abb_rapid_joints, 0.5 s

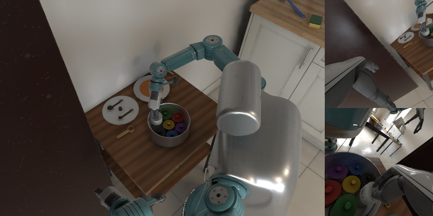R joints 97 51 -92 102 116 -59 -54, 476 -152 106, -2 2 -100, -11 99 2, 6, tips 15 35 124, 24 56 126, 7 56 125. L joints 73 96 -20 126 107 -84 17, 387 360 338, 0 0 -100, -94 34 0, 96, tips 15 12 123, 21 -106 124, 4 -106 125. Torso joints 205. Base. Camera 184 527 1116, 22 -57 -79, -93 -36 0
T_ROB_R: MoveAbsJ [97.0,50.9,-92.1,102.1,115.9,-59.5,-54.5], vmax, fine, tool0;
T_ROB_R: g_MoveTo 6.1;
T_ROB_R: Set_thumb [15.1,34.8,123.9];
T_ROB_R: Set_index [24.0,55.7,125.7];
T_ROB_R: Set_middle [6.8,55.9,125.2];
T_ROB_L: MoveAbsJ [72.7,95.7,-20.2,126.2,106.6,-84.0,17.3], vmax, fine, tool0;
T_ROB_L: g_MoveTo 96.0;
T_ROB_L: Set_thumb [15.2,12.0,123.1];
T_ROB_L: Set_index [21.2,-105.7,124.2];
T_ROB_L: Set_middle [4.1,-106.2,125.3];
Set_torso [204.7];
Set_base [0.0,0.0,0.0];

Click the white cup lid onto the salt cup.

T_ROB_R: MoveAbsJ [92.8,49.6,-95.3,99.5,114.3,-54.7,-58.6], vmax, fine, tool0;
T_ROB_R: g_MoveTo 0.0;
T_ROB_R: Set_thumb [16.6,50.1,119.1];
T_ROB_R: Set_index [21.9,47.2,122.5];
T_ROB_R: Set_middle [6.1,49.4,122.0];
T_ROB_L: MoveAbsJ [72.7,95.6,-20.0,126.1,106.7,-84.2,17.4], vmax, fine, tool0;
Set_base [0.0,-0.1,0.0];
